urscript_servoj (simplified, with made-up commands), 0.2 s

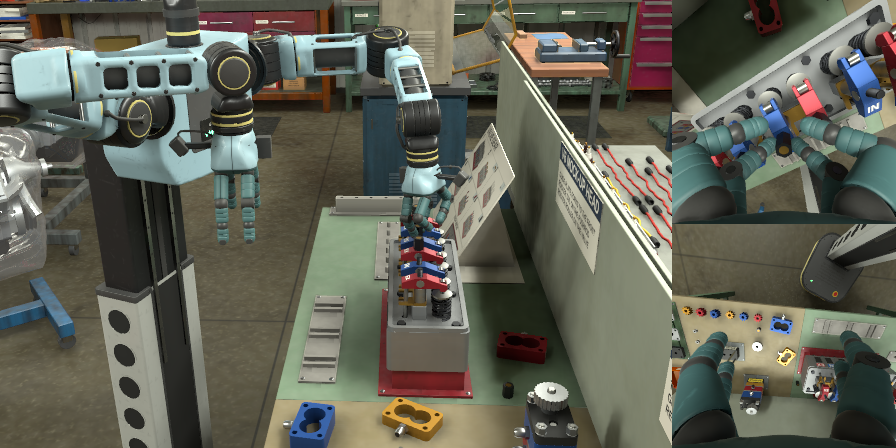R joints 1 111 16 133 -63 88 109, 331 -291 399, 0 0 -100, -44 90 0, 112, tips 19 -66 131, 19 66 131, -19 66 131, -19 -66 131. L joints 94 35 -104 98 -93 74 -37, 492 114 236, 8 -2 -100, -19 -98 0, 26, tips 19 21 109, 19 -21 109, -19 -14 130, -19 14 131. Torso joints 847. Base. Camera 896 -1171 831, -39 83 -40, 91 41 -2
right: servoj([0.0160, 1.9343, 0.2837, 2.3248, -1.1049, 1.5279, 1.9071])
right: rq_move(0)
right: set_thumb([0.019, -0.066, 0.131])
right: set_index([0.019, 0.066, 0.131])
right: set_middle([-0.019, 0.066, 0.131])
right: set_ring([-0.019, -0.066, 0.131])
left: servoj([1.6324, 0.6085, -1.8219, 1.7152, -1.6198, 1.2974, -0.6463])
left: rq_move(196)
left: set_thumb([0.019, 0.021, 0.109])
left: set_index([0.019, -0.021, 0.109])
left: set_middle([-0.019, -0.014, 0.130])
left: set_ring([-0.019, 0.014, 0.131])
set_torso([0.847])
set_base([0.000, 0.000, 0.0000])

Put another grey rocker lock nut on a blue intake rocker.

right: servoj([0.0189, 1.9324, 0.2822, 2.3263, -1.1056, 1.5294, 1.9080])
left: servoj([1.6131, 0.6122, -1.7997, 1.7160, -1.5837, 1.2820, -1.3643])
left: rq_move(195)
left: set_index([0.019, -0.020, 0.109])
left: set_middle([-0.019, -0.003, 0.126])
left: set_ring([-0.019, 0.004, 0.126])
set_base([0.000, 0.000, -0.0001])
